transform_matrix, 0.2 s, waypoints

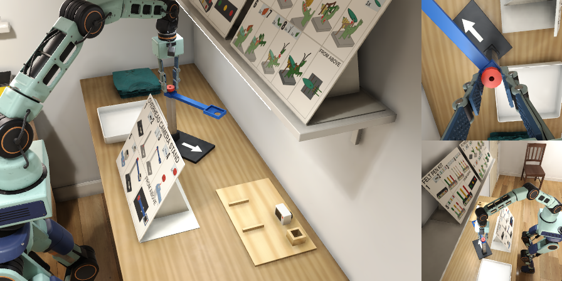R 550 358 1016, 0 0 -100, -99 -17 0, 32. Base. Camera 225 -1049 1788, 27 77 -58, 95 -32 0
matrix: 0.169 -0.986 -0.002 0.550 -0.986 -0.169 0.005 0.358 -0.005 0.002 -1.000 1.016; gripper: 0.032
base: 0.000 0.000 0.000

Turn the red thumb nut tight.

matrix: -0.283 -0.959 -0.003 0.550 -0.959 0.283 -0.003 0.357 0.004 0.002 -1.000 1.016; gripper: 0.026
